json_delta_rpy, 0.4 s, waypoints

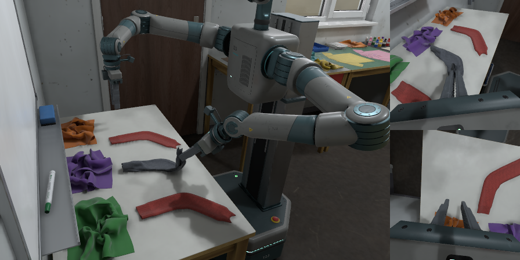R 641 -197 884, 0 0 -100, -1 100 0, 38. L 498 256 857, 41 -56 -72, -81 -59 0, 6. Base. Camera 865 1065 1469, -39 -78 -49, -91 42 5

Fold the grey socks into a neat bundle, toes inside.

{"right": {"position": {"x": 0.1, "y": -0.1, "z": -0.2}}, "left": {"position": {"x": -1.8, "y": 1.6, "z": -0.6}, "rotation": {"roll": -0.6, "pitch": -0.7, "yaw": -0.4}}, "base": {"forward": -0.2, "left": -0.1, "turn_left": 0.0}}
